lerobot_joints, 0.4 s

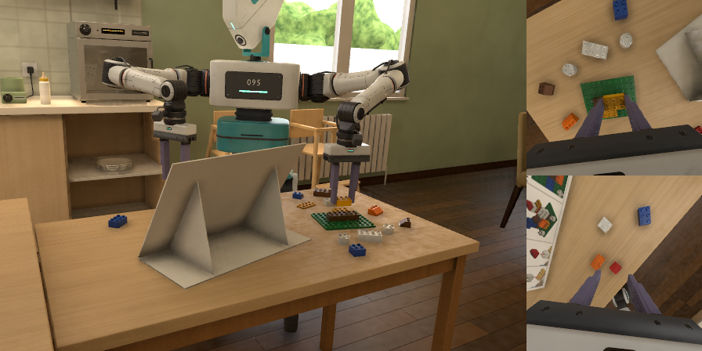R joints 99 45 -102 101 -85 83 85, 470 -211 118, 0 0 -100, -50 -87 0, 62. L joints 110 49 -125 96 -78 69 57, 482 295 80, 0 0 -100, 28 -96 0, 46. Torso joints 272. Base. Camera 1777 81 482, -97 -2 -26, -3 100 4
{"right_j1.pos": 98.8, "right_j2.pos": 44.6, "right_j3.pos": -101.7, "right_j4.pos": 100.6, "right_j5.pos": -84.8, "right_j6.pos": 83.4, "right_j7.pos": 84.8, "right_grip.pos": 49, "left_j1.pos": 110.3, "left_j2.pos": 49.2, "left_j3.pos": -125.4, "left_j4.pos": 96.0, "left_j5.pos": -77.9, "left_j6.pos": 69.4, "left_j7.pos": 56.7, "left_grip.pos": 36, "t1.pos": 272.3, "forward.pos": 0.0, "left.pos": 0.0, "turn_left.pos": 0.0}

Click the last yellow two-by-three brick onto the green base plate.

{"right_j1.pos": 98.8, "right_j2.pos": 44.6, "right_j3.pos": -101.8, "right_j4.pos": 100.6, "right_j5.pos": -84.9, "right_j6.pos": 83.3, "right_j7.pos": 84.8, "right_grip.pos": 49, "left_j1.pos": 104.7, "left_j2.pos": 51.8, "left_j3.pos": -122.5, "left_j4.pos": 92.8, "left_j5.pos": -81.5, "left_j6.pos": 68.8, "left_j7.pos": 53.6, "left_grip.pos": 29, "t1.pos": 273.1, "forward.pos": -0.3, "left.pos": 0.0, "turn_left.pos": 0.0}
